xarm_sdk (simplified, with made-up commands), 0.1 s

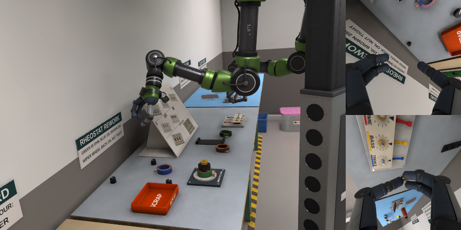R 541 -193 109, 50 3 -86, 59 72 36, 0, tips 0 -8 128, 12 7 130, -12 10 131. L 344 559 229, 31 39 -87, -94 24 -23, 56, tips 0 37 134, 12 -36 136, -12 -36 136. Base. Camera -666 1138 572, 77 -57 -28, -61 -79 -9
right.set_servo_cartesian([541.2, -193.4, 108.9, 157.1, 20.3, 132.7])
right.set_gripper_position(0)
right.move_thumb(0.0, -8.3, 128.0)
right.move_index(11.5, 7.4, 130.0)
right.move_middle(-11.5, 10.0, 131.0)
left.set_servo_cartesian([343.8, 559.5, 228.9, -165.2, 26.1, -97.7])
left.set_gripper_position(376)
left.move_thumb(0.0, 36.9, 134.4)
left.move_index(11.5, -35.8, 135.6)
left.move_middle(-11.5, -36.1, 136.2)
base.move(0.0, 0.0, 0.0)

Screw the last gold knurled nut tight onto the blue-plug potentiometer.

right.set_servo_cartesian([541.9, -195.1, 108.1, 157.2, 20.1, 132.7])
right.move_thumb(0.0, -6.9, 127.2)
right.move_index(11.5, 6.9, 130.6)
right.move_middle(-11.5, 7.9, 130.4)
left.set_servo_cartesian([344.4, 557.5, 229.5, -165.2, 26.3, -97.7])
left.set_gripper_position(371)
left.move_thumb(0.0, 36.3, 134.3)
left.move_index(11.5, -35.7, 135.7)
left.move_middle(-11.5, -36.0, 136.2)
base.move(-1.0, 2.4, -0.5)
